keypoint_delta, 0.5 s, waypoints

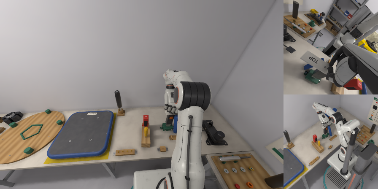R 244 586 518, -1 100 0, 7 0 -100, 0, tips 25 55 154, 26 77 157, 9 63 92, -15 60 83, -31 58 75. Base. Camera 1566, 0 62 79, 100 0 0

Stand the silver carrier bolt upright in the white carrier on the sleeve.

R499506504503500500503500500t500500501i500499499m500500503r500499502l501500502 B500500500
